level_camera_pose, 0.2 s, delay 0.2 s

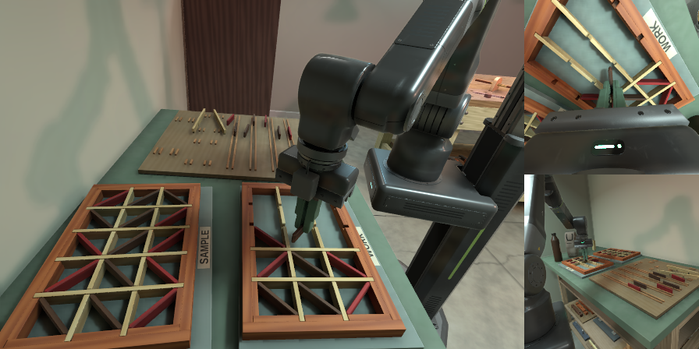R 98 310 354, 0 100 0, 81 0 -58, 5. Camera 368, 4 53 85, 100 -8 0
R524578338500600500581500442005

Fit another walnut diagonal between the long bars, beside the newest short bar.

R524584338500600500581500441000
